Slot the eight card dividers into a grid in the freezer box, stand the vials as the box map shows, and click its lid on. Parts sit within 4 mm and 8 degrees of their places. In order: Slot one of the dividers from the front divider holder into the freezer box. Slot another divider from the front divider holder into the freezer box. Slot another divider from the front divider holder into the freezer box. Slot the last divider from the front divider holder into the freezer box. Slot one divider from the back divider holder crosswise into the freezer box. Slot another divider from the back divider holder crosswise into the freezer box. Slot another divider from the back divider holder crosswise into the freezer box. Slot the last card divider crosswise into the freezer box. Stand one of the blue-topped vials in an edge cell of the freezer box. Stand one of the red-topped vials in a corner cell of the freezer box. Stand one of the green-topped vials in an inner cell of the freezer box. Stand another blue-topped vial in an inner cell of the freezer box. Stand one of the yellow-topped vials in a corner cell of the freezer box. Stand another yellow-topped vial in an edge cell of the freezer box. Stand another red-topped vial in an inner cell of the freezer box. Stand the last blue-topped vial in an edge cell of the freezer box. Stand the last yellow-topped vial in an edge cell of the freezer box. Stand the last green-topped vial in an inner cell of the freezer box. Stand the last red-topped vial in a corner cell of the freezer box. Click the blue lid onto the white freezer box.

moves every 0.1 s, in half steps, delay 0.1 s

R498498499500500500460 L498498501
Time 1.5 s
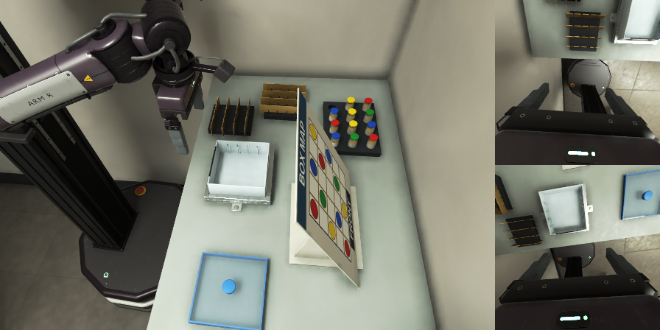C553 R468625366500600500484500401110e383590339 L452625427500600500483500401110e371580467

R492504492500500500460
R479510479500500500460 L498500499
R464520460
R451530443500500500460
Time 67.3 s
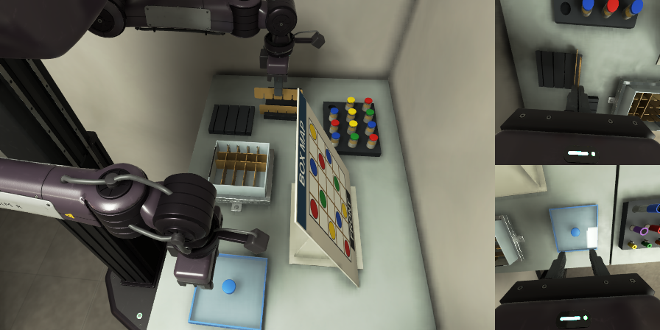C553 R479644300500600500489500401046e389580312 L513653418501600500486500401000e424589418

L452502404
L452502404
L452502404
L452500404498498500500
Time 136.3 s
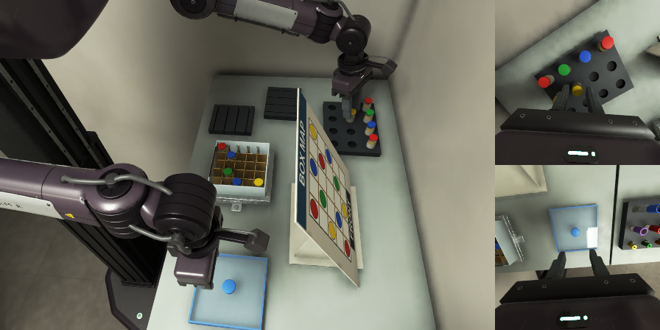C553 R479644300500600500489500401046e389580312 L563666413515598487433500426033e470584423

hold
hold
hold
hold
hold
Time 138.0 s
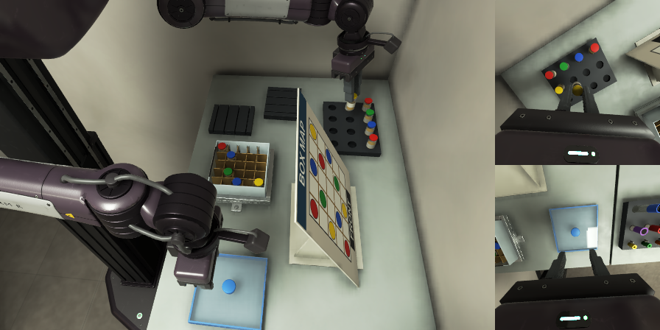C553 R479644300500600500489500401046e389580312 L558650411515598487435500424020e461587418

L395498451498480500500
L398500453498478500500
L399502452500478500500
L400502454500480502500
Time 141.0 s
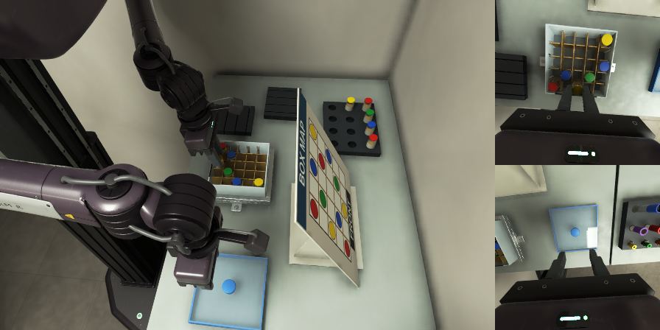C553 R479644300500600500489500401046e390580312 L477660372519598499489501401020e432583451

L498520500
hold
hold
hold
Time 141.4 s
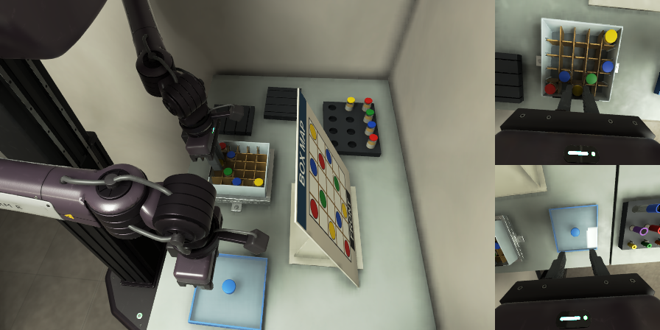C553 R479644300500600500489500401046e390580312 L477664372519598498489501401020e430583449

hold
hold
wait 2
L500500502500500500510
L500500502500500500506
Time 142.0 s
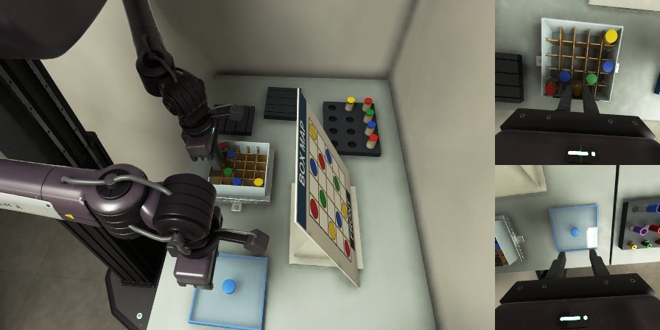C553 R479644300500600500489500401046e390580312 L477664372519598498489501401020e430583449

L498500500
hold
hold
hold
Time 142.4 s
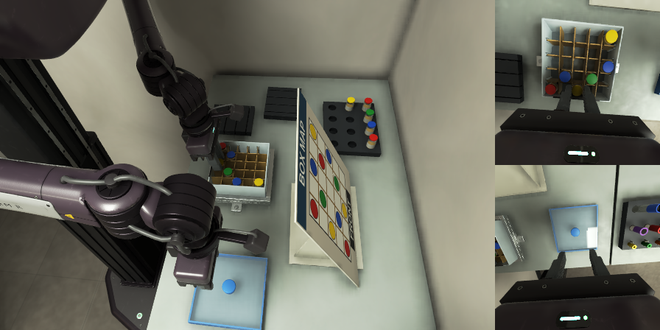C553 R479644300500600500489500401046e390580312 L477663372519598498489501401029e430583449

L500486500
L500466502
L518460515
L548470530
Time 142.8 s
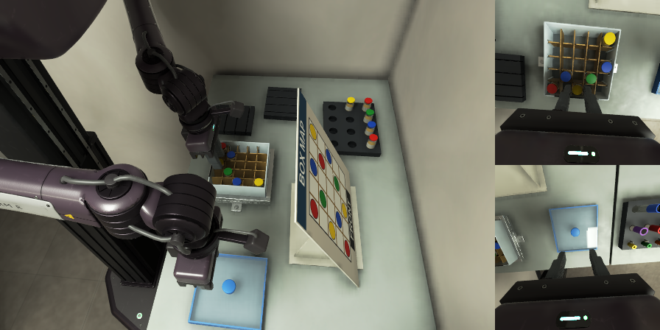C553 R479644300500600500489500401046e390580312 L477660372519598498489501401026e431583451

L569484544
L581494552
L586498557500500498507
L587500559
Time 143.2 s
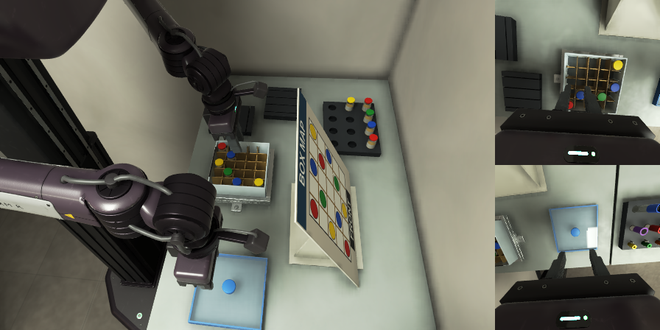C553 R479644300500600500489500401046e390580312 L491656381519598498489500401026e423583448

L588500554
L588500548
L595498541
L599498530500500500500
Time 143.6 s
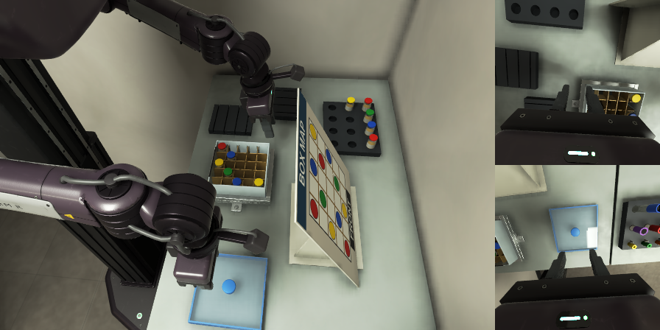C553 R479644300500600500489500401046e390580312 L511656393520598498489500401033e421586435

L600498517
L601498504
L602498496
L600498488
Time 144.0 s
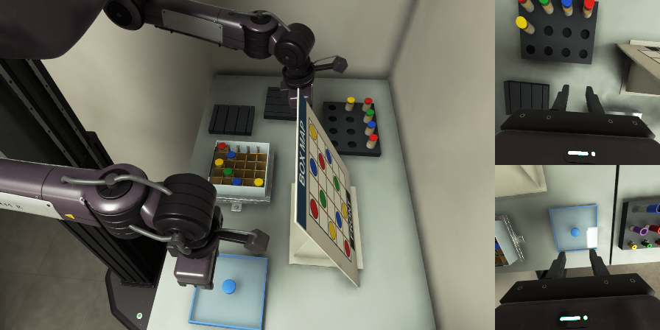C553 R479644300500600500489500401046e389580312 L533656397519598498488500401033e437590425

L599496482
L600496478
L598500479
L590502480
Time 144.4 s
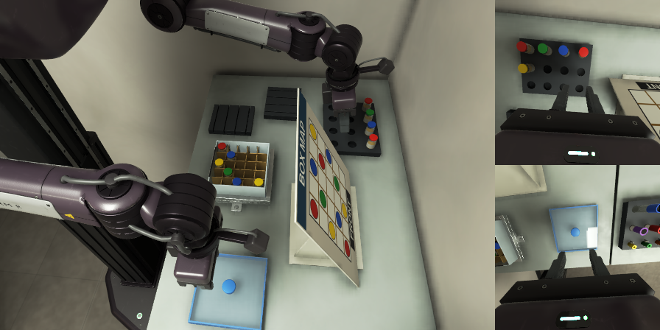C553 R479644300500600500489500401046e389580312 L556656393519598498489500401033e460588419

L568510485
L538522494
L512524497
hold
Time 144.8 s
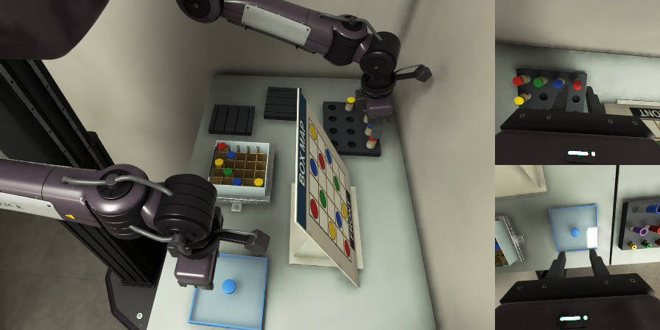C553 R479644300500600500489500401046e389580312 L572660390519598498489500401033e477580414

L496500501
hold
hold
hold
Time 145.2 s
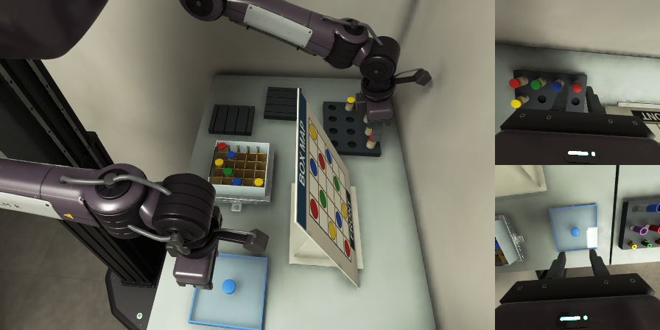C553 R479644300500600500489500401046e389580312 L572661390519598498489500401033e478580414

hold
hold
L496508501
L497520503
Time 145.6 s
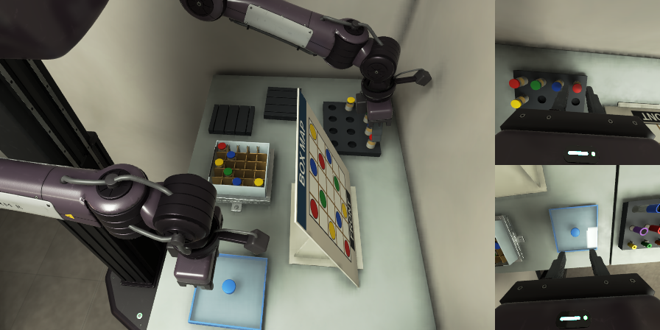C553 R479644300500600500489500401046e389580312 L572661390519598498489500401033e478580414

L498522500
L498516500
L498508500
hold
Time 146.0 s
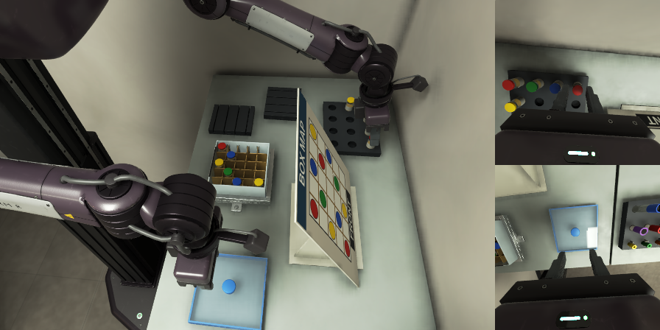C553 R479644300500600500489500401046e389580312 L572666390519598498489500401033e480578413

hold
L496498501500500498483
hold
L498498500500500500500
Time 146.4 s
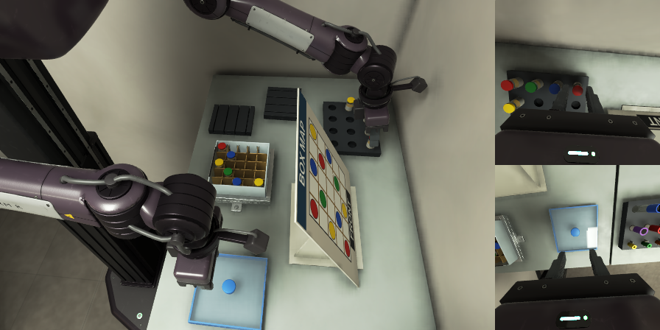C553 R479644300500600500489500401046e389580312 L572666390520598498489500401033e479579413

hold
hold
hold
hold
L496498501500500500495
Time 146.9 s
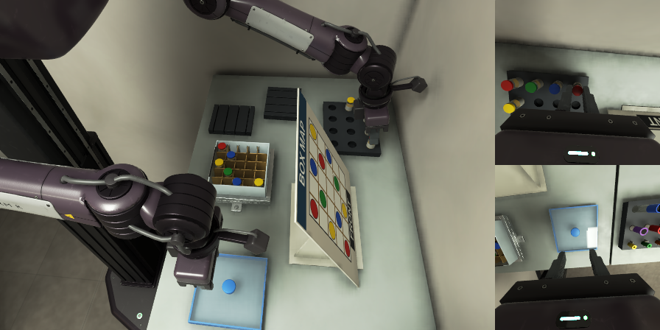C553 R479644300500600500489500401046e389580312 L572666390520598498489500401020e480578413

hold
hold
hold
L498480500
L498456500
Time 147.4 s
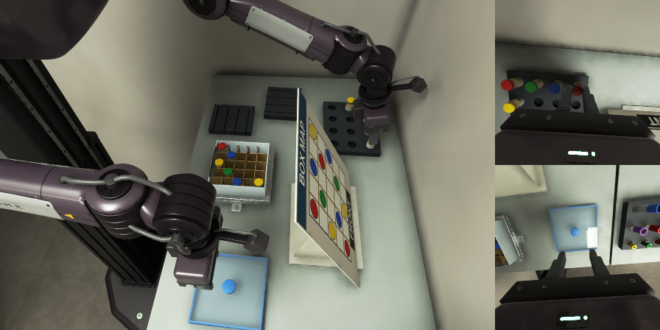C553 R479644300500600500489500401046e389580312 L572666390520598498489500401020e479579413

L496434501
L486426503
L453444508
L417472512
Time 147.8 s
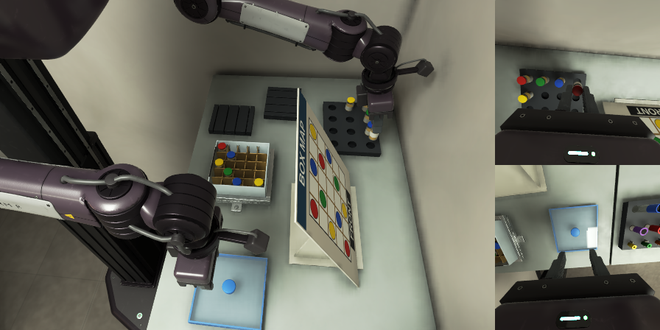C553 R479644300500600500489500401046e389580312 L571653390520598498489500401020e474582415

L397490516
L393498517
L393502517
L395502515
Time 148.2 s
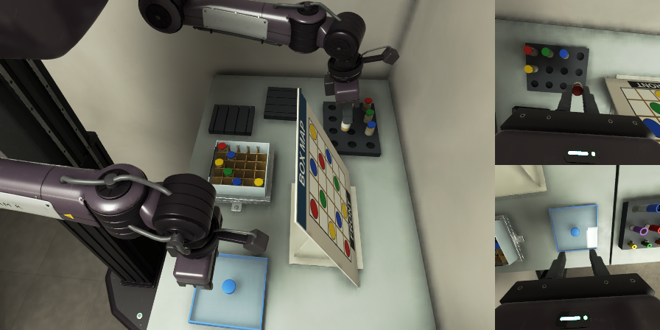C553 R479644300500600500489500401046e389580312 L551649393520598498489500401020e453589420

L394502511
L393502505
L396502492
L400502473
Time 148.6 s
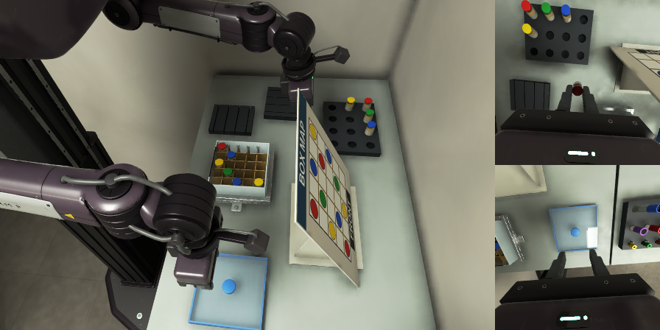C553 R479644300500600500489500401046e389580312 L528650396520598498489500401020e431590427

L410502452
L420502434
L433500420
L442500414
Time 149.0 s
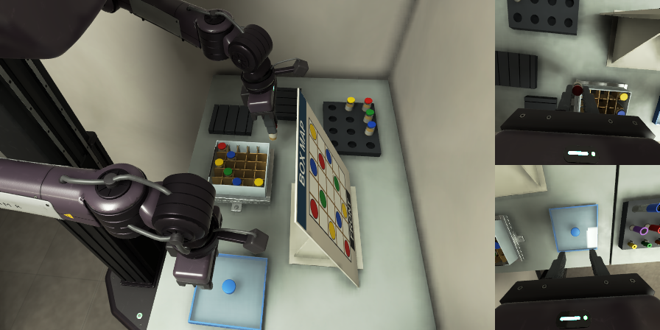C553 R479644300500600500489500401046e390580312 L508650386520598498489500401020e424586439

L451500417
L459500425
L470500447
L481500469
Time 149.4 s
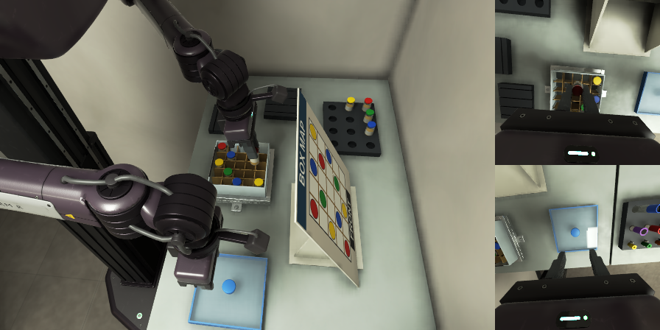C553 R479644300500600500489500401046e390580312 L497650368520598498489501401020e435586442

L489498486
hold
hold
hold
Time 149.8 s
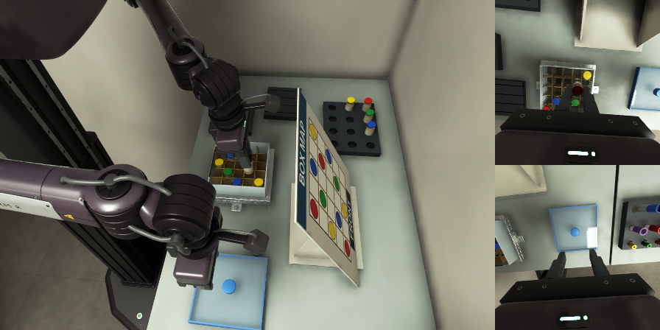C553 R479644300500600500489500401046e389580312 L495650364520598498489500401020e438587441

hold
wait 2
L498508502
L500518502
L500522502
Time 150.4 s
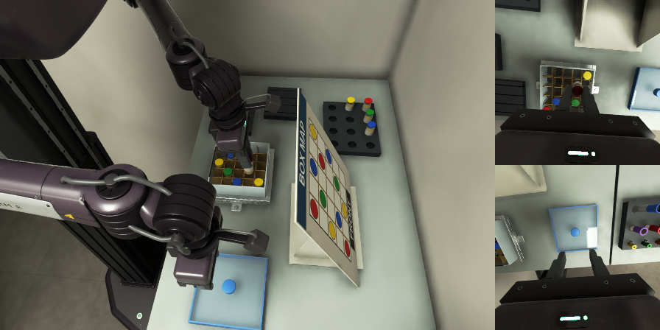C553 R479644300500600500489500401046e389580312 L495651364520598498489500401020e437587441

L498522500
L498528500e500500498
L498534500e501502496
L498536500e498502492
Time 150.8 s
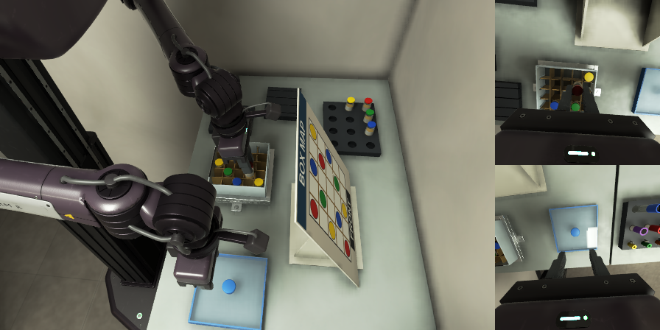C553 R479644300500600500489500401046e389580312 L495657364520598498489500401020e437587440

L498532500e496502491
L498518500e497502495
hold
hold
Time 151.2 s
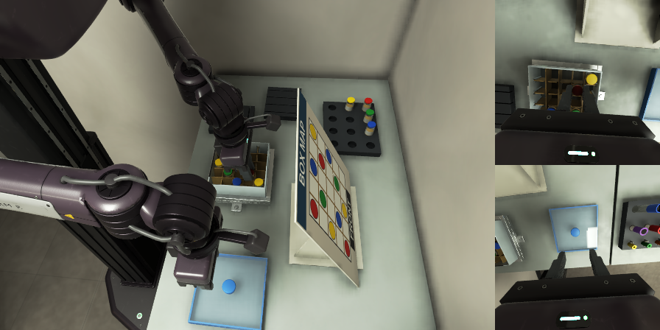C553 R479644300500600500489500401046e389580312 L495664364520598498489500401020e437588438

hold
L498500500500500500510
L498500500500500500506
hold
hold
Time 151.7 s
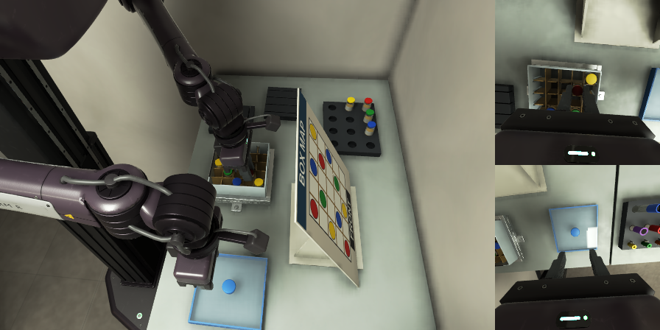C553 R479644300500600500489500401046e389580312 L495664364520598498489500401022e436588438

L498496502
L501478504
L506460511
L520462536
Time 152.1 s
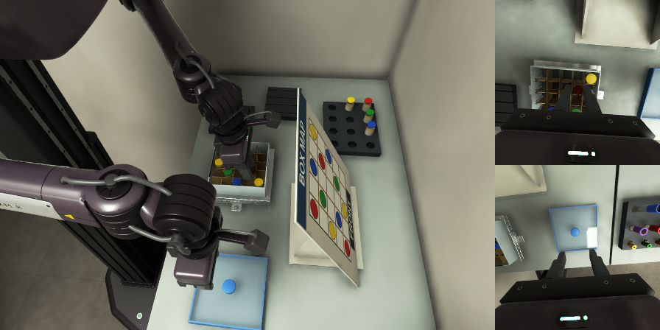C553 R479644300500600500489500401046e389580312 L495660364520598498489500401026e436588439

L537478564
L549490581
L556496586500500500507
L565500582
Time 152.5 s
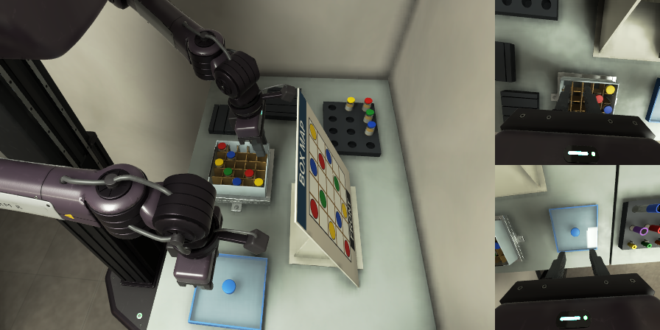C553 R479644300500600500489500401046e389580312 L504656379519598498488500401026e429586441

L575500572
L587498559
L594498547
L599498533
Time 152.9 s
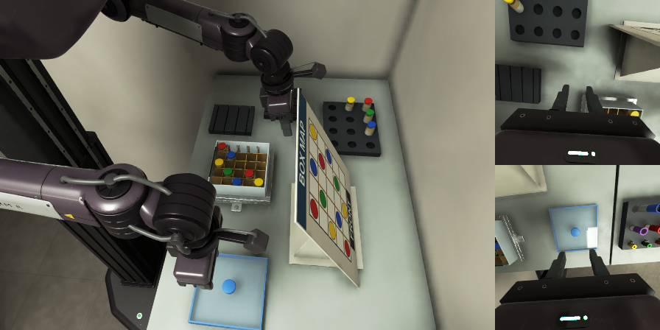C553 R479644300500600500489500401046e390580312 L522656393519598498488500401033e428588432

L601498521
L601498515
L603498512
L603496510
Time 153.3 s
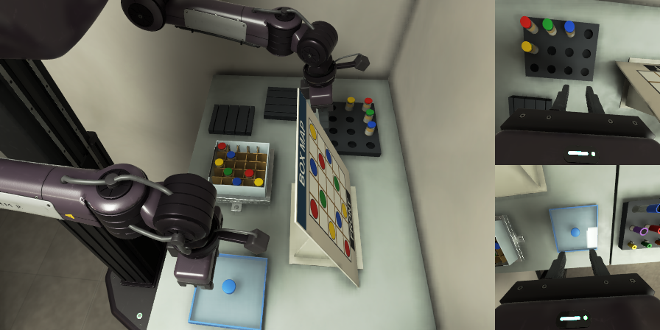C553 R479644300500600500489500401046e389580312 L545656398519598498488500401033e446590424

L603496510
L599500511
L588504509
L557516506
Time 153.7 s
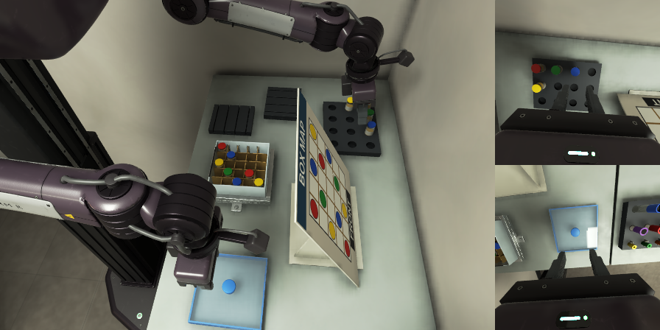C553 R479644300500600500489500401046e389580312 L567657400519598498489500401033e468585420

L525526503
L505518503
hold
L496498501
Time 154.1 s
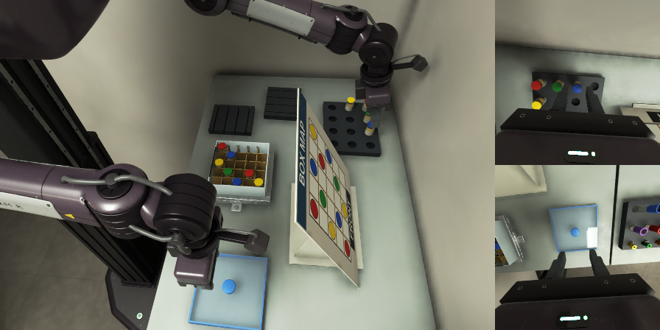C553 R479644300500600500489500401046e389580312 L574661401519598498489500401033e478580419

hold
hold
hold
hold
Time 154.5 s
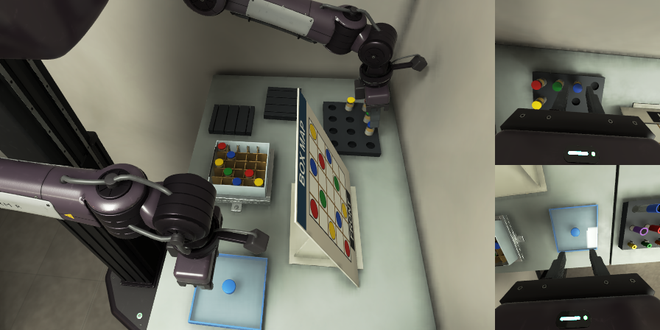C553 R479644300500600500489500401046e389580312 L574661401520598498489500401033e478580419

hold
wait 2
L496498499
hold
hold
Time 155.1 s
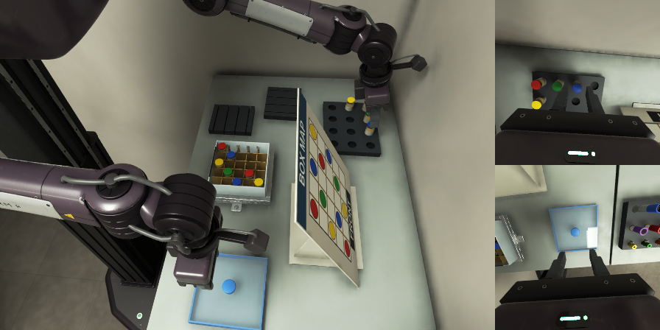C553 R479644300500600500489500401046e389580312 L573661401520598498489500401033e478580419

hold
L498510500
L498520500
L498522498500498498500
L496518499
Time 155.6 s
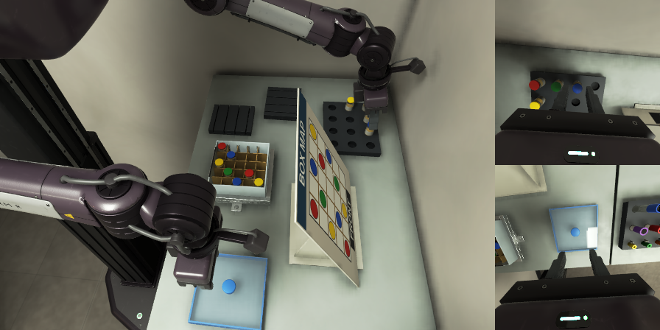C553 R479644300500600500489500401046e389580312 L573663401519598498489500401033e479579419

L496510501
L498500500
hold
L498498500500500500483
hold
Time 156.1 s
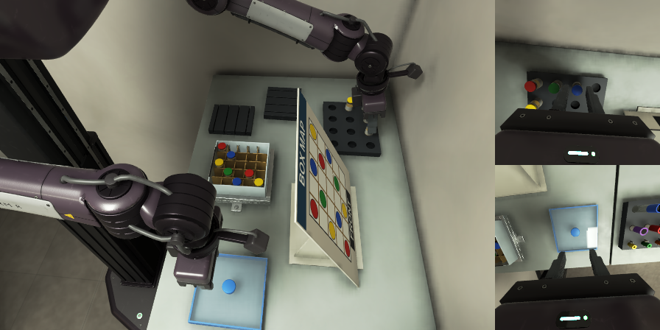C553 R479644300500600500489500401046e389580312 L573666401520598498489500401033e479579418

hold
hold
hold
hold
hold
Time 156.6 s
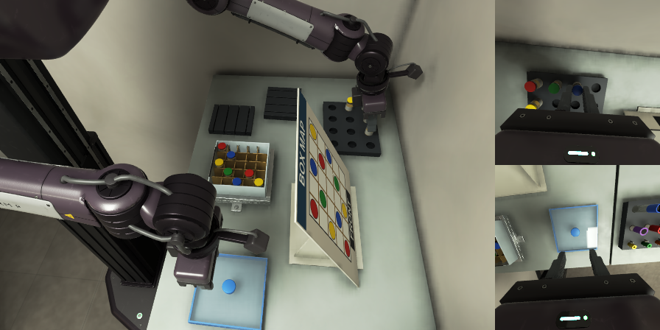C553 R479644300500600500489500401046e389580312 L573666401520598498489500401020e479579418

L496498501500500500495
hold
L498498500
hold
L498494498
L498478498
L496460501
L496440501
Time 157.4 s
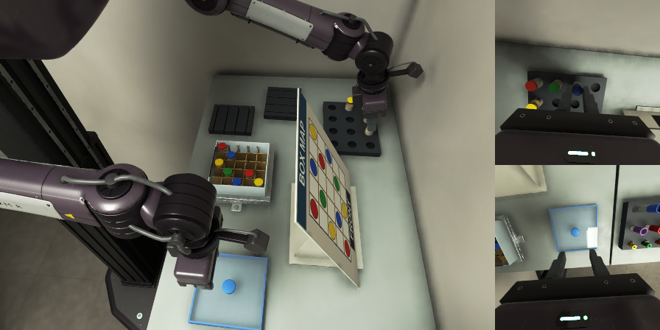C553 R479644300500600500489500401046e389580312 L573664400520598498489500401020e478580418

L488428503
L457444509
L423470515
L402488520
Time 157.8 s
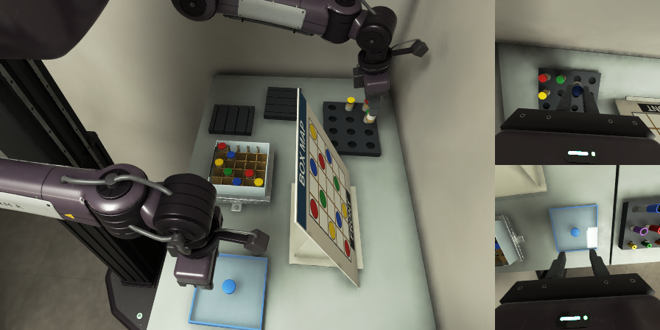C553 R479644300500600500489500401046e389580312 L569651401520598498489500401020e470584420

L396496521
L396502519
L396504513e407508516
L399502498e412502519
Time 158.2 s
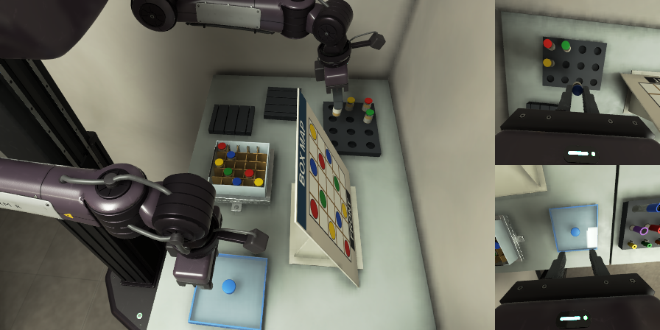C553 R478644300500600500489500401046e389580312 L547650406520598498489500401020e448590423

L400502483e414496521
L406502463e426490527
L414500445e447488536
L425500430e473488543
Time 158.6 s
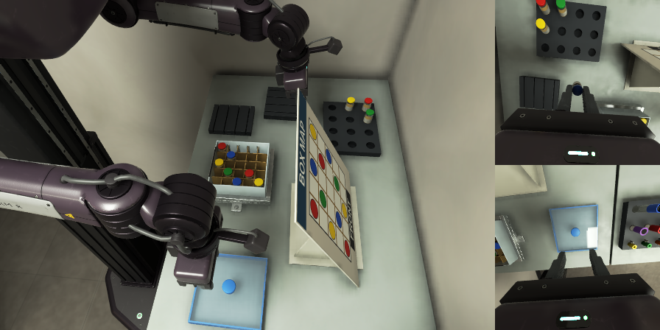C553 R479644300500600500489500401046e389580312 L526650402520598498489500401020e429589428

L437502420e497490542
L442502414e516494537
L446500414e529498528
L452498422e534500517
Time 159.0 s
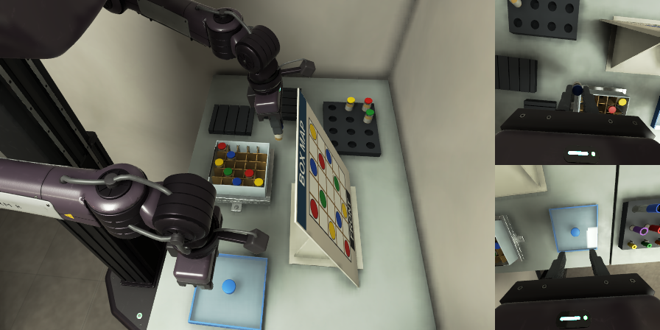C553 R479644300500600500489500401046e390580312 L511650385520598498489500401020e427587438

L457500436e533500509
L470500455e523502501
L482500475e512502499
L492498490e503502497
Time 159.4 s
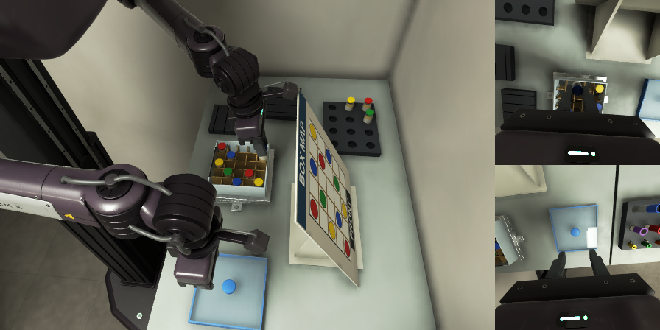C553 R479644300500600500489500401046e389580312 L503651371520598498489500401020e435587441

Le500500498
L498498498
hold
hold
hold
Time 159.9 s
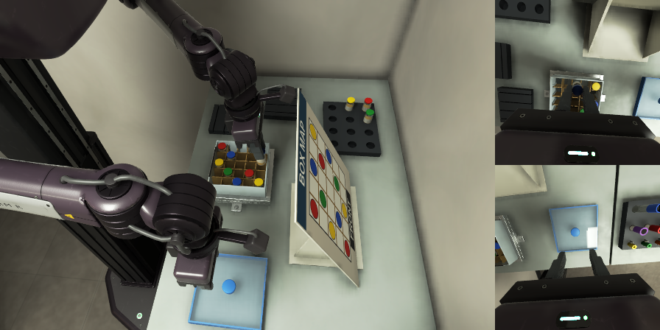C553 R479644300500600500489500401046e389580312 L502650369520598498489500401020e435587441

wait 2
L498508502
L497518503
L497522503498502500500
L496522501
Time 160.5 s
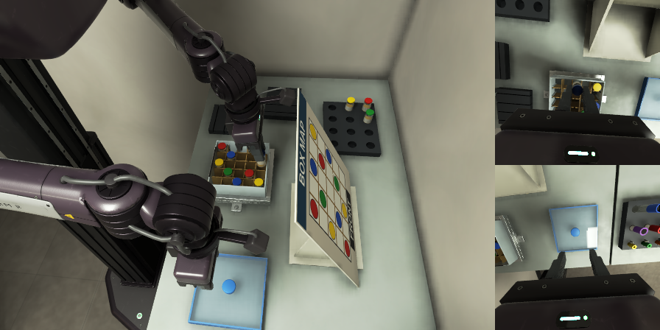C553 R479644300500600500489500401046e389580312 L502653370520598498489500401020e435587441

L498528500500500500500
L498534500
L498536500
L498532500
